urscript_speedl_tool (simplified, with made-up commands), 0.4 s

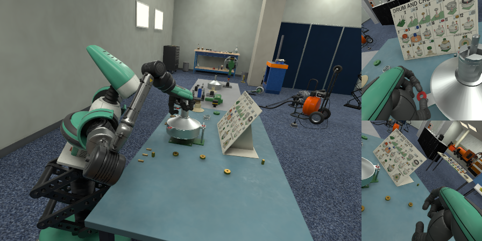R 29 283 784, 10 98 15, 90 -16 41, 15, tips 17 26 106, 17 68 107, 7 43 74, -10 40 66, -21 39 59. L 17 441 1295, 10 95 -29, -94 0 -33, 7, tips 18 -31 106, 18 -62 109, 7 -44 65, -10 -42 58, -22 -41 53. Base. Camera 598, 3 37 93, 100 -8 0

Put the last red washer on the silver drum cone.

right: speedl(in_tool([0.000, 0.000, 0.000, 0.00, 0.00, 0.00]), a=5)
right: rq_move(215)
right: set_thumb([0.000, 0.000, 0.000])
right: set_index([0.000, 0.000, 0.000])
right: set_middle([0.000, 0.000, 0.000])
right: set_ring([0.000, 0.000, 0.000])
right: set_little([0.000, 0.000, 0.000])
left: speedl(in_tool([0.000, 0.001, 0.010, 0.00, 0.01, 0.01]), a=5)
left: rq_move(245)
left: set_thumb([0.000, 0.002, 0.001])
left: set_index([0.000, 0.000, 0.000])
left: set_middle([0.000, 0.000, 0.003])
left: set_ring([0.001, 0.003, 0.004])
left: set_little([0.001, 0.003, 0.003])
set_base([0.000, 0.000, 0.000])
